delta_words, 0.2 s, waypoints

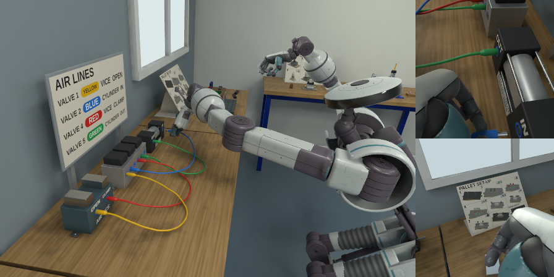R 326 326 1574, -46 79 -41, -68 -1 74, 8, tips 24 38 133, 26 78 135, 9 55 93. L -160 612 1406, -45 79 40, 6 -43 90, 0, tips 23 -44 133, 27 -70 136, 9 -56 78. Base. Camera 657, 2 41 91, 100 -5 0

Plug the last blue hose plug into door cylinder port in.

R near 1t500500500i500500500m499500500 L left 10 up 2 away 2 ccw 3 tipleft 2 open 1t502491496i501508496m500499499 B500500500
